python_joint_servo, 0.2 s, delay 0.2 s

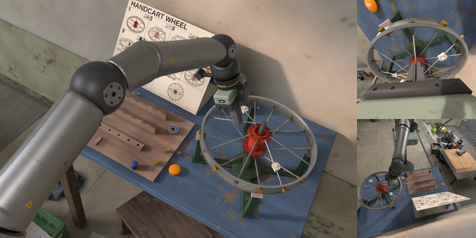R joints 0 62 -26 50 -2 65 79, 729 -216 177, 0 -41 -91, 100 1 0, 1. Torso joints 550. Camera 37 -334 916, 61 26 -75, 48 -87 9
arm.servo_j([0.000, 1.086, -0.446, 0.868, -0.029, 1.141, 1.372])
arm.gripper.move(0.001)
torso.move(0.550)

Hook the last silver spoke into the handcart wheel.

arm.servo_j([-0.007, 1.081, -0.446, 0.883, -0.029, 1.132, 1.376])
arm.gripper.move(0.000)
